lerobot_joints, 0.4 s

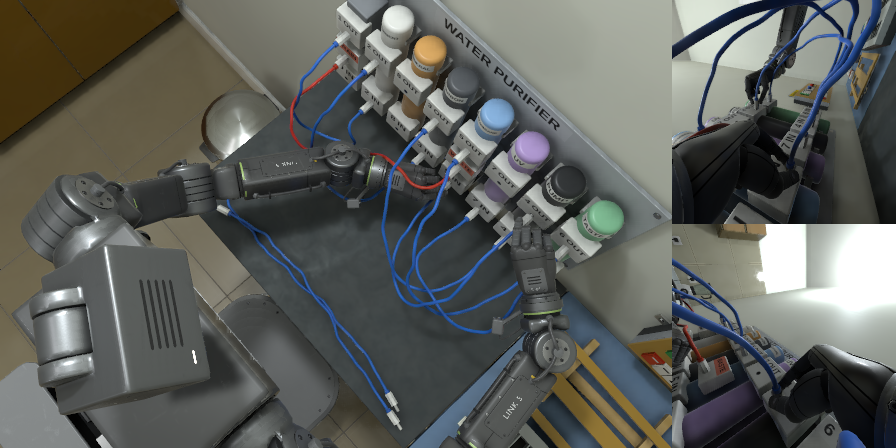R joints 20 37 -14 86 -45 46 67, 583 -194 309, 70 58 -41, -1 58 81, 2, tips 14 28 104, 14 49 105, 5 38 53, -8 36 47, -18 35 43. L joints 24 11 -38 67 -51 28 41, 583 -38 148, 71 -49 -51, 1 73 -68, 2, tips 15 -29 104, 13 -50 105, 5 -38 53, -9 -36 47, -19 -35 43. Torso joints 876. Base. Camera 184 -177 1286, 17 19 -97, 74 -67 0
{"right_j1.pos": 19.7, "right_j2.pos": 36.7, "right_j3.pos": -14.3, "right_j4.pos": 86.1, "right_j5.pos": -45.2, "right_j6.pos": 46.3, "right_j7.pos": 66.9, "right_grip.pos": 3, "right_thumb_x.pos": 14.3, "right_thumb_y.pos": 28.3, "right_thumb_z.pos": 104.0, "right_index_x.pos": 13.5, "right_index_y.pos": 49.0, "right_index_z.pos": 105.5, "right_middle_x.pos": 5.5, "right_middle_y.pos": 37.7, "right_middle_z.pos": 52.5, "right_ring_x.pos": -8.2, "right_ring_y.pos": 36.0, "right_ring_z.pos": 46.9, "right_little_x.pos": -18.1, "right_little_y.pos": 34.7, "right_little_z.pos": 43.0, "left_j1.pos": 24.2, "left_j2.pos": 11.4, "left_j3.pos": -37.9, "left_j4.pos": 67.5, "left_j5.pos": -50.5, "left_j6.pos": 28.1, "left_j7.pos": 40.6, "left_grip.pos": 3, "left_thumb_x.pos": 14.9, "left_thumb_y.pos": -29.5, "left_thumb_z.pos": 103.6, "left_index_x.pos": 13.1, "left_index_y.pos": -50.3, "left_index_z.pos": 105.1, "left_middle_x.pos": 5.3, "left_middle_y.pos": -37.9, "left_middle_z.pos": 53.1, "left_ring_x.pos": -8.5, "left_ring_y.pos": -36.0, "left_ring_z.pos": 46.9, "left_little_x.pos": -18.7, "left_little_y.pos": -35.0, "left_little_z.pos": 42.6, "t1.pos": 876.2, "forward.pos": 0.0, "left.pos": 0.0, "turn_left.pos": 0.0}

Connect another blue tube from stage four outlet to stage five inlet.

{"right_j1.pos": 23.4, "right_j2.pos": 34.4, "right_j3.pos": -14.8, "right_j4.pos": 79.8, "right_j5.pos": -44.8, "right_j6.pos": 50.7, "right_j7.pos": 63.7, "right_grip.pos": 0, "right_thumb_x.pos": 18.3, "right_thumb_y.pos": 60.7, "right_thumb_z.pos": 86.2, "right_index_x.pos": 20.4, "right_index_y.pos": 16.8, "right_index_z.pos": 86.4, "right_middle_x.pos": 5.4, "right_middle_y.pos": 37.6, "right_middle_z.pos": 53.1, "right_ring_x.pos": -8.3, "right_ring_y.pos": 36.1, "right_ring_z.pos": 46.6, "right_little_x.pos": -17.8, "right_little_y.pos": 34.7, "right_little_z.pos": 43.0, "left_j1.pos": 24.7, "left_j2.pos": 11.1, "left_j3.pos": -38.5, "left_j4.pos": 67.0, "left_j5.pos": -50.6, "left_j6.pos": 26.1, "left_j7.pos": 42.0, "left_grip.pos": 0, "left_thumb_x.pos": 16.7, "left_thumb_y.pos": -60.1, "left_thumb_z.pos": 87.1, "left_index_x.pos": 20.1, "left_index_y.pos": -19.2, "left_index_z.pos": 87.0, "left_middle_x.pos": 5.3, "left_middle_y.pos": -38.0, "left_middle_z.pos": 53.3, "left_ring_x.pos": -8.6, "left_ring_y.pos": -36.1, "left_ring_z.pos": 46.7, "left_little_x.pos": -18.5, "left_little_y.pos": -35.0, "left_little_z.pos": 42.5, "t1.pos": 876.1, "forward.pos": 0.2, "left.pos": 0.0, "turn_left.pos": 0.0}
